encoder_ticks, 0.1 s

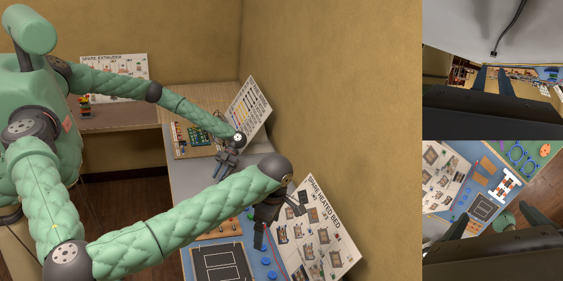R joints 97 75 -89 98 -87 97 -117, 729 -596 433, 0 0 -100, -65 -76 0, 110. L joints 59 34 -80 74 122 -85 75, 745 100 53, -59 -57 -57, 70 -72 0, 25. Torso joints 813. Base. Camera 424 -1307 1246, 17 81 -56, 98 -19 2
3156,2898,1031,3161,1055,3151,722,110,2715,2430,1134,2889,3435,1080,2899,25,813,0,0,2048

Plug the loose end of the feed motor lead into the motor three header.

3156,2898,1031,3161,1055,3151,722,110,2700,2427,1122,2898,3430,1112,2899,25,813,0,0,2048
